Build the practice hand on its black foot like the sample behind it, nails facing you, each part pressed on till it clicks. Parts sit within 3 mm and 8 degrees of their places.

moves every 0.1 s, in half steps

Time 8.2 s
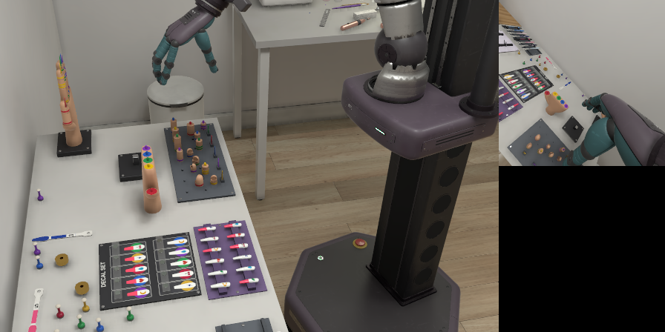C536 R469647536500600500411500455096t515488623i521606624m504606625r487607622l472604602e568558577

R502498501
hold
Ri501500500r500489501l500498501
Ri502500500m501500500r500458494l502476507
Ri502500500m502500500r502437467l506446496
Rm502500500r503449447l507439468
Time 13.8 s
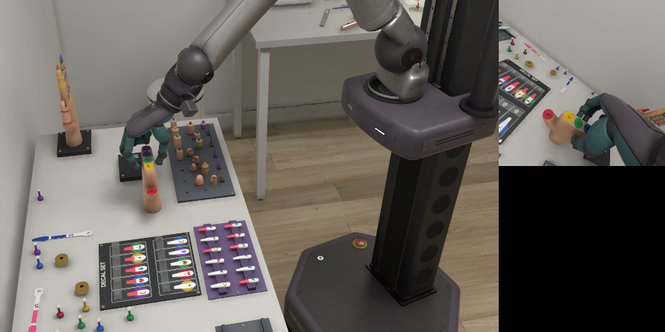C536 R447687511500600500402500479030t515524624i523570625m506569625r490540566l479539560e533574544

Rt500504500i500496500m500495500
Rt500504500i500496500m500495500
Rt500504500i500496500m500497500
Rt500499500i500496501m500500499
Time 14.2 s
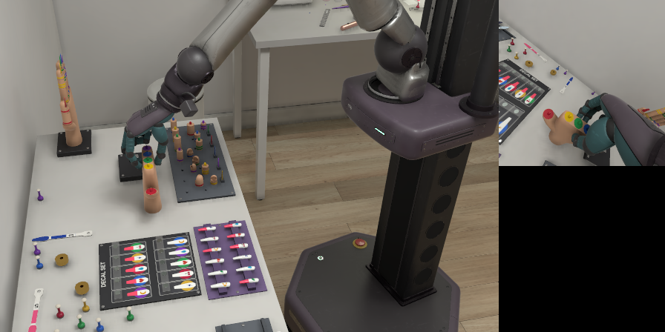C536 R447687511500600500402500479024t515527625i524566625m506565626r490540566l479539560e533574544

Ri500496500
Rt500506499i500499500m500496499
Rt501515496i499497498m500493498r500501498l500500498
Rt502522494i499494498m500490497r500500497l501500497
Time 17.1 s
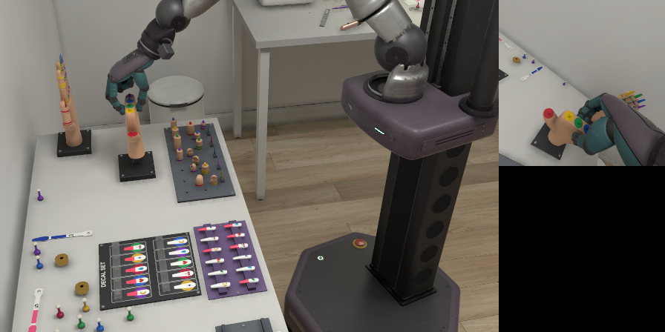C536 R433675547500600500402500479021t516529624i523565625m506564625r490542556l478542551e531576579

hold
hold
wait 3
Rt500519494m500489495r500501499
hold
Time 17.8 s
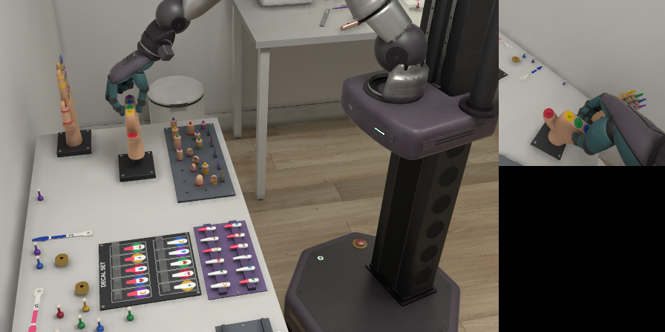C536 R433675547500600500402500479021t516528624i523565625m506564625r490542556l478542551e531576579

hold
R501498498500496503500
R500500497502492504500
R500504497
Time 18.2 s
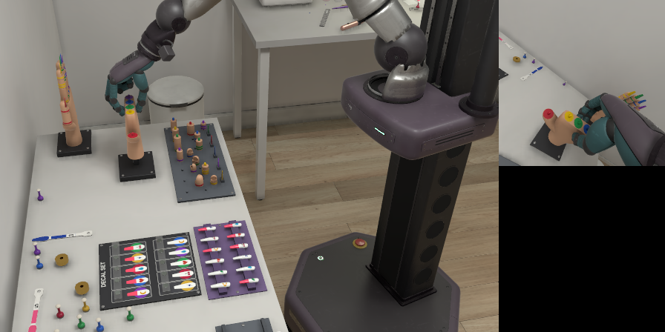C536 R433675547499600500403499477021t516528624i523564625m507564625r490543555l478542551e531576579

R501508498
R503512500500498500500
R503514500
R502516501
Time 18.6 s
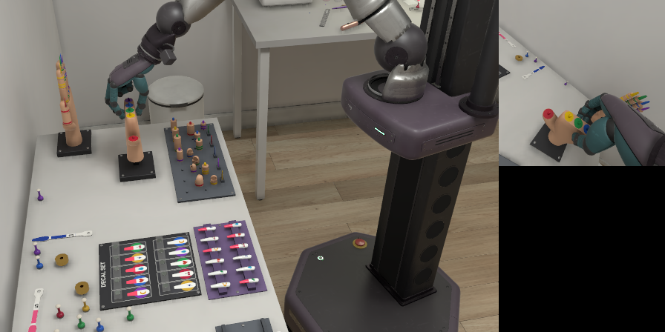C536 R433678547498600501403499475021t516528624i523564625m507564625r490543555l478542551e530577580

R502518501
R503520500
R503520500
R503518500
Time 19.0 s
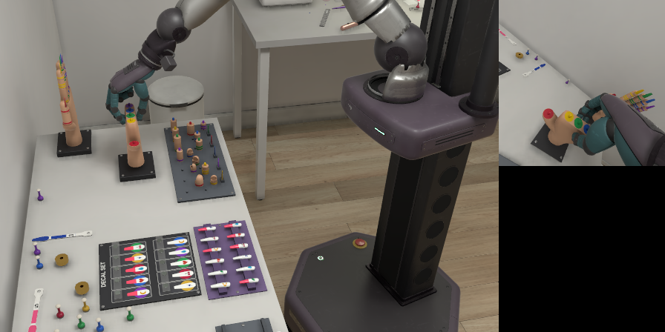C536 R433681547498600501403499475021t516528624i523564625m507564625r490543555l478542551e528579579

R503514500
hold
hold
hold
R503508500t501523492i499490497m499487494
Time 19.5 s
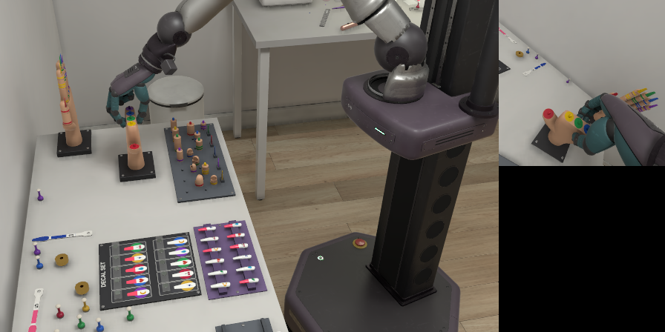C536 R433683547498600500403498475021t515528624i523564625m507564625r490543555l478542551e527579579

R503512500t502532487i498485495m499482492
R504518501t502533486m499482491
R504522501
R504526501
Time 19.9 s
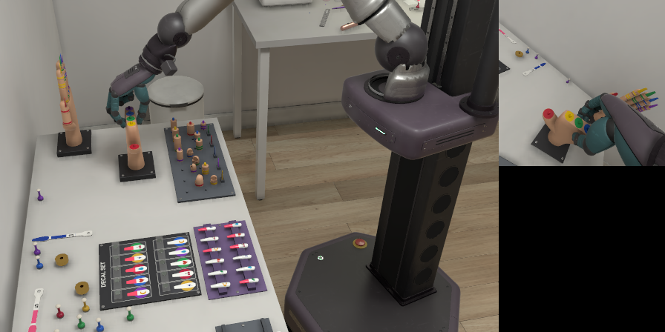C536 R433683547498600500403498476020t515529624i523564625m508563624r490543555l478542551e527579578

R504528501t504534485i498485494m498484493
hold
hold
hold
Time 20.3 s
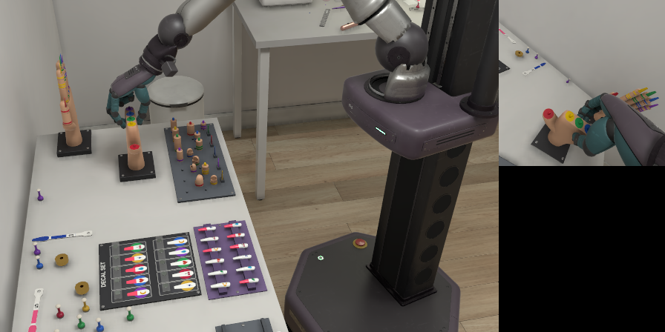C536 R433684547497600500403497476020t515529624i523564624m507563624r490543555l478542551e527580578

hold
R504506501
R504492501
R503488500
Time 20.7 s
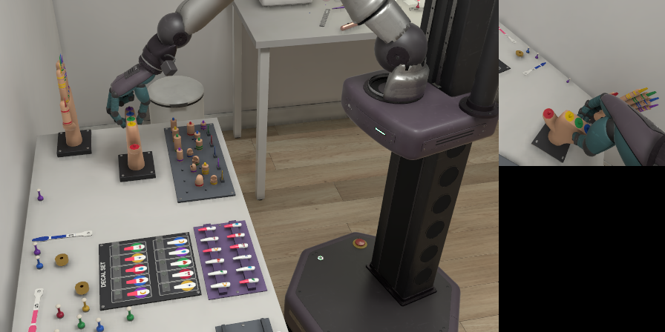C536 R433683547498600501403499475020t515529624i523564624m507564625r490543555l478542551e527579578

hold
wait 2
R503492500t502526491i498488497m499487495
Rt501509498i499496499m500495499
Rt500499500i500501500m500501500
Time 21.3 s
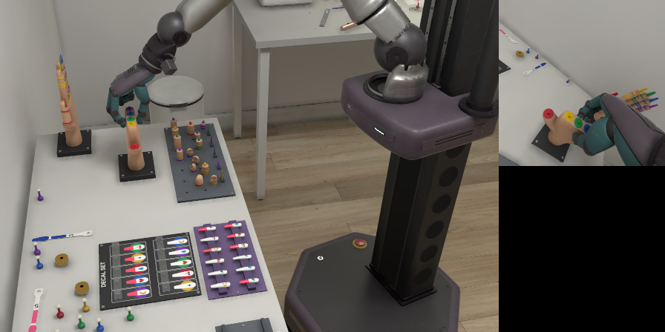C536 R433683547498600501403499475022t515528624i523565625m507565626r490543555l478542551e528579579

Rt500497500i500503500m500503500
Rt500497499m500503499
hold
Rt500498500i500499500r500499502l500499501
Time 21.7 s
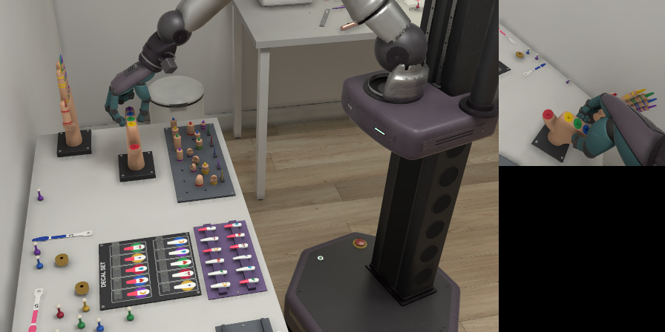C536 R433682547498600500403498475027t515525623i523568625m507568625r490543556l478542551e528579579

Ri501500500m500501500r500498504l500499502
Ri501501500r500498507l501498505
Rl501499503
Rl501498505
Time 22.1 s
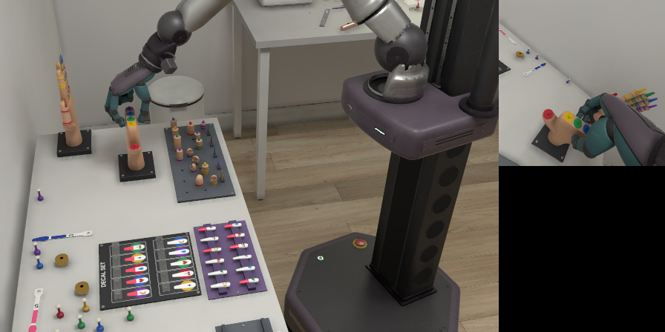C536 R433682547498600500403499475029t515524624i524568625m507568625r490541562l478540555e528579579

Rr500500502l500499504
Rt500501500r500500502l500499504
R502496501r500500502
R502492501r500500502
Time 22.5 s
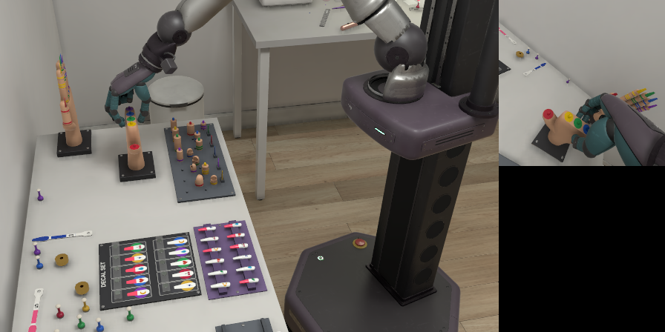C536 R433682547498600500403499475029t515525624i524568625m507568625r490541565l478539559e528579579

R502484501
R503478500
R503466500
R503454500
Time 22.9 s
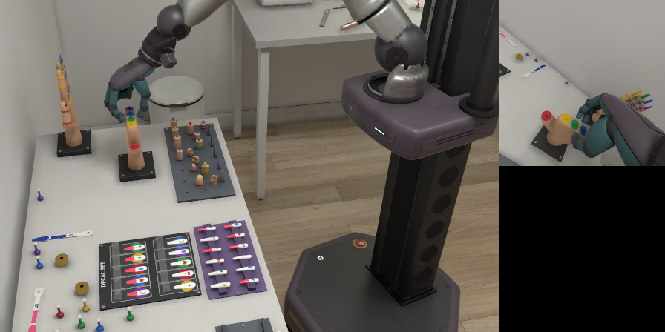C536 R433678547498600500403499475028t515525624i524568625m507568625r490541566l478539560e529578579

R510446497500490500500
R520446493500476500500
R535464486500456500500
R546492482501440498500
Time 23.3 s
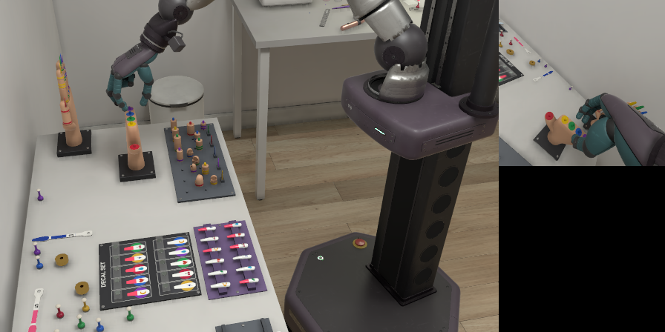C536 R437671545498600501409499460028t515525624i524568625m507568625r490541566l478539560e533577586

R554518478501428498500e496568616
R558532476500424500500
R559536477498422499500
R559538477498422499500
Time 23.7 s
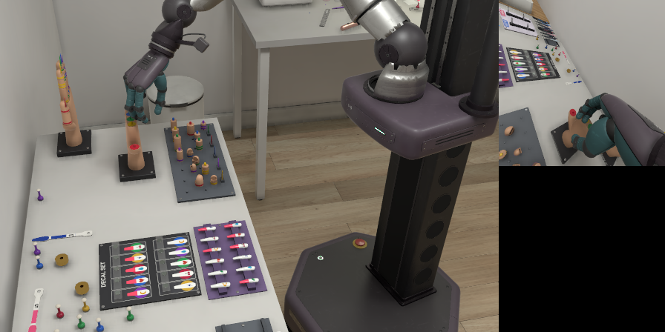C536 R446676541499600501436500423028t515525624i524568625m507568625r490541566l478539560e532589605

R559540474498422499500
R559540474500422500500
R559540474500422500500
R559540474500422500500
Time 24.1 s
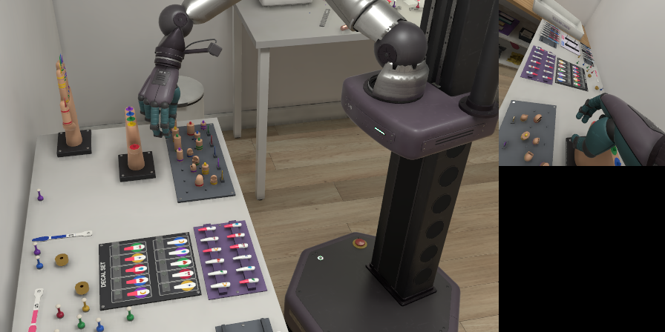C536 R456683536499600500477500403028t515525624i524568625m507568625r490541566l478539560e528604614

R559542474500422497500
R559542474500422497500e464568495
R559544474501424498500e462564487
R558546476500428500500
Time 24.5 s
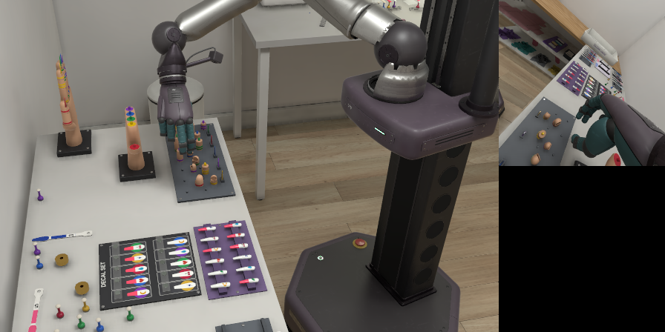C536 R466691532500600500523500403028t515525624i524568625m507568625r490541566l478539560e522616614

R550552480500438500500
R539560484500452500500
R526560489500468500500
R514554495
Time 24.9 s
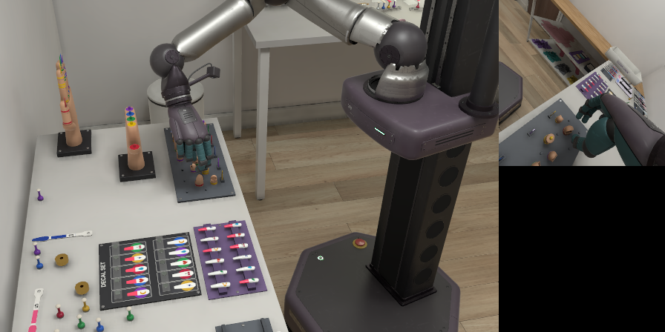C536 R472701529500600500549500413028t515525624i524568625m507568625r490541566l478539560e517624611

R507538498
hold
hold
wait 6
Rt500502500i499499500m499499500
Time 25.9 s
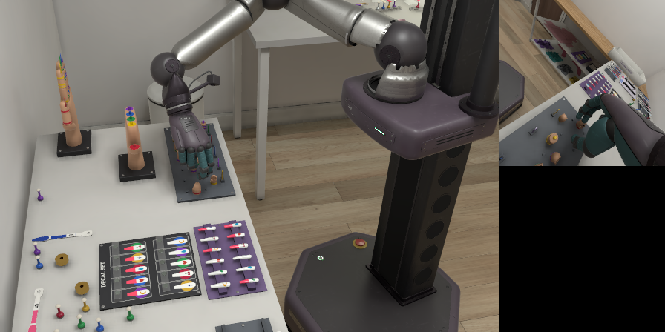C536 R473705529500600500550500413028t515525624i524568625m507568625r490541566l478539560e516627610

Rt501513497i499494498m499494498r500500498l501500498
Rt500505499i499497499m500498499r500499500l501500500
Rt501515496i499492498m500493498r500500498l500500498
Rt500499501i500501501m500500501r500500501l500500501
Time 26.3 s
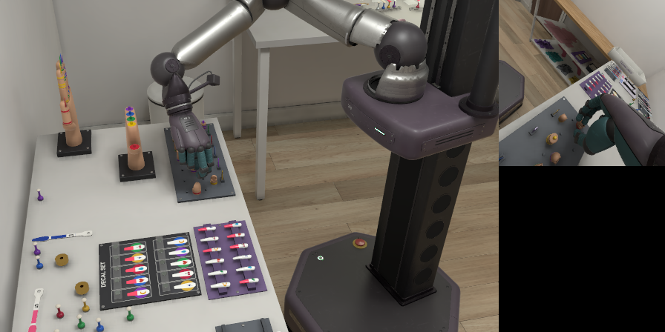C536 R473705529500600500550500413011t516537621i523562624m506563623r490540564l479539558e516627610

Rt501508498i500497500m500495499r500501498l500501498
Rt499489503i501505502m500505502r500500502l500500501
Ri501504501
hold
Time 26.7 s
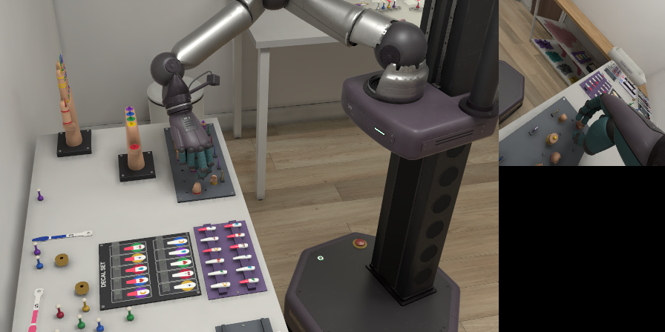C536 R473705529500600500550500413022t515529624i524566625m506566625r490540566l478539559e516627610

hold
R502490497500494500500
R502482494500488500500
R501478488500474500500
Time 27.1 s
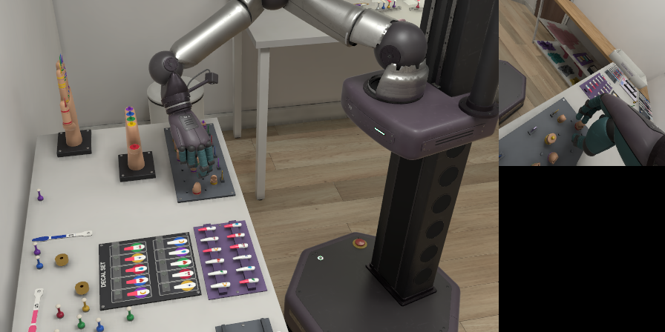C536 R473703529500600500554500416025t515527624i524567625m506567625r490540566l478539559e515626609

R500482483500460500500
R498488476500444500500e460516440
R499492472501434498500e456520428
R499498472501434498500e459518425
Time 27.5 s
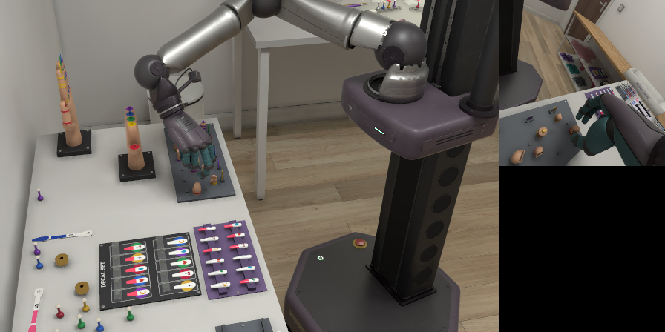C536 R472701525500600500579500438025t515527624i524567625m506567625r490540566l478539559e510628601

R501504476500442500500e465516432
R502514484500458500500e475516449
R502520491500474500500e485518469
hold
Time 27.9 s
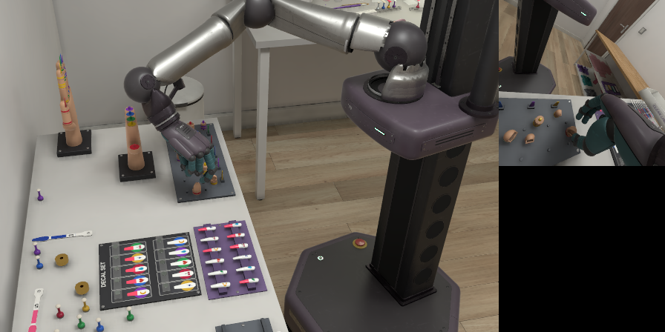C536 R472704522500600499591499459025t515527624i524567625m506567625r490540566l478539559e505631591

R501508498502496501500
hold
hold
hold
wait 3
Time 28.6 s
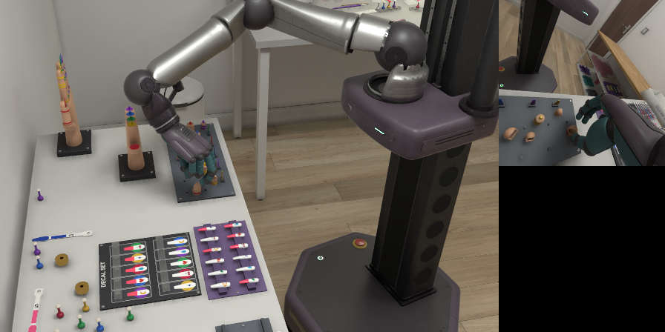C536 R472704522500600500591500460025t515527624i524567625m506567625r490540566l478539559e504632590

R500502500500512500500
R499508502500522500500
R499518502500520500500
R502524501
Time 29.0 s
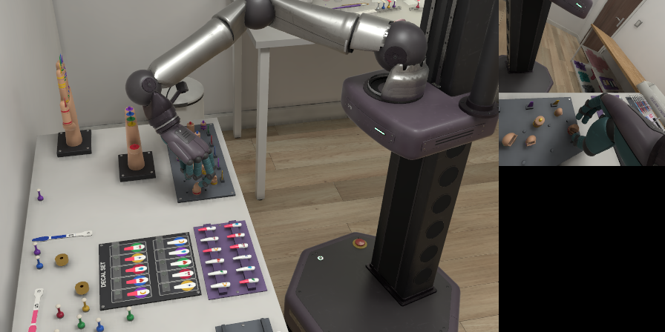C536 R472706522500600500587500451025t515527624i524567625m506567625r490540566l478539559e505632592

R503524500
R502522501
R502516501
R502512501
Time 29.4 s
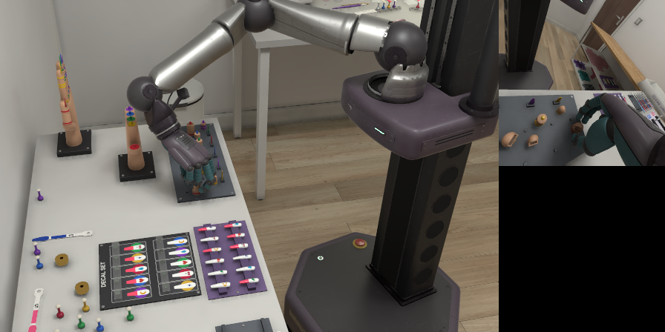C536 R472710522500600500587500450025t515527624i524567625m506567625r490540566l478539559e505634592

hold
hold
hold
Rt500506500i500495500m500495500
hold
